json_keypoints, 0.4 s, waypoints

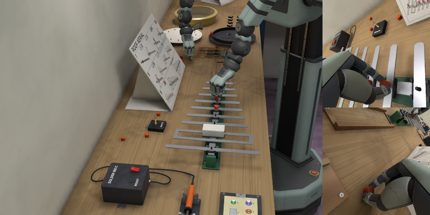R 288 -359 814, 0 0 -100, 50 87 1, 3, tips 13 28 105, 14 50 106, 5 38 53, -9 36 47. L 529 106 879, 0 0 -100, -100 0 0, 4, tips 13 -27 105, 13 -50 106, 6 -38 53, -8 -36 46. Base. Camera 1447 1110 1638, -47 -72 -51, -82 57 -5
{"right": {"points": [287.5, -359.7, 933.6, 282.3, -369.3, 813.5, 294.0, -349.1, 813.7], "thumb": [13.4, 27.9, 104.8], "index": [13.7, 50.0, 105.9], "middle": [5.5, 37.8, 52.9], "ring": [-9.0, 35.9, 47.1]}, "left": {"points": [528.8, 106.8, 999.4, 517.2, 106.5, 879.4, 541.2, 106.5, 879.5], "thumb": [13.1, -27.4, 104.6], "index": [13.5, -49.9, 105.9], "middle": [5.8, -38.0, 52.7], "ring": [-8.4, -36.1, 46.3]}, "base": [0.0, 0.0, 0.000]}

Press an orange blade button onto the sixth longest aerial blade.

{"right": {"points": [287.0, -359.8, 933.7, 282.7, -368.0, 813.7, 292.7, -350.7, 813.8], "thumb": [14.6, 37.8, 101.8], "index": [14.3, 39.8, 102.6], "middle": [5.5, 37.8, 52.7], "ring": [-9.1, 36.0, 47.2]}, "left": {"points": [528.1, 107.3, 1002.3, 518.3, 107.2, 882.3, 538.3, 107.2, 882.3], "thumb": [14.0, -37.1, 101.7], "index": [15.1, -39.7, 102.8], "middle": [5.8, -38.0, 52.6], "ring": [-8.4, -36.2, 46.3]}}
